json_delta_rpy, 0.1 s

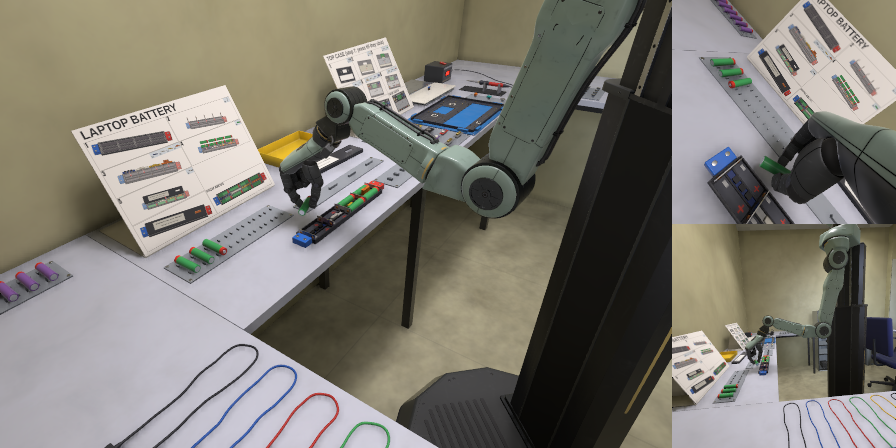R 444 -360 821, -11 0 -99, 86 -50 -9, 4, tips 19 40 148, 22 71 150, 8 54 76, -14 52 67. Base. Camera 509 555 1334, -13 -84 -54, -99 16 -2

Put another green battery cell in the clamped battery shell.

{"arm": {"position": {"x": -15.6, "y": -4.3, "z": -2.2}, "rotation": {"roll": 0.2, "pitch": 0.3, "yaw": -4.9}, "grip": 0.00}}
